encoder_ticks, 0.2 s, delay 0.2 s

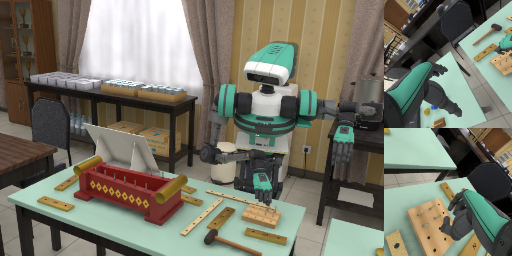R joints 27 12 -45 110 3 -79 31, 467 32 79, 5 3 -100, 94 32 6, 7, tips 18 31 106, 18 63 108, 7 43 74, -10 40 66, -22 39 59. L joints 59 92 -34 128 86 -68 25, 437 301 320, 0 0 -100, -97 24 0, 96, tips 15 12 123, 21 -106 124, 4 -106 125, -13 -107 122, -28 -104 102. Torso joints 230. Base. Camera 1902 -36 867, -94 -18 -30, -20 98 4
2353,2185,1533,3305,2080,1150,2403,7,18,31,106,18,63,108,7,43,74,-10,40,66,-22,39,59,2718,3098,1656,3508,3028,1271,2334,96,15,12,123,21,-106,124,4,-106,125,-13,-107,122,-28,-104,102,230,0,0,2048

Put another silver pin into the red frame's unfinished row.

2350,2185,1531,3299,2076,1158,2404,8,18,30,106,17,63,107,7,44,73,-10,40,66,-21,39,59,2718,3098,1656,3508,3029,1271,2334,96,15,12,123,21,-106,124,4,-106,125,-13,-107,122,-28,-104,102,230,0,0,2048
